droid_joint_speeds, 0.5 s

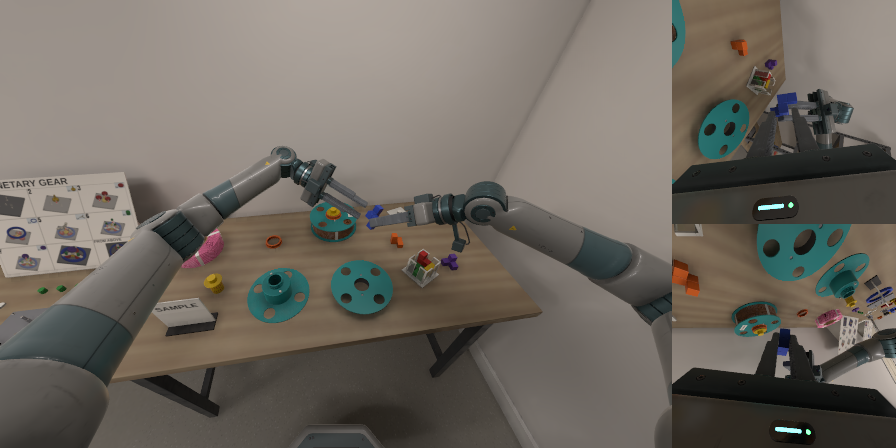R joints 60 54 -60 121 -103 47 -149, 616 -116 192, 42 72 -56, -61 68 41, 19. L joints 72 19 -65 66 -49 77 32, 648 -67 214, -37 -85 -37, 12 -44 89, 29. Torso joints 674. Base. Head 0 41. Camera 140 -1 607, 75 0 -66, 0 -100 0

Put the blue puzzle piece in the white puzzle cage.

[0.00, 0.00, 0.00, 0.00, 0.00, 0.00, 0.00, 0.90, -0.02, -0.03, -0.01, 0.01, -0.02, -0.04, 0.00, 0.77, 0.000, 0.000, 0.000, 0.000, 0.00, 0.00]
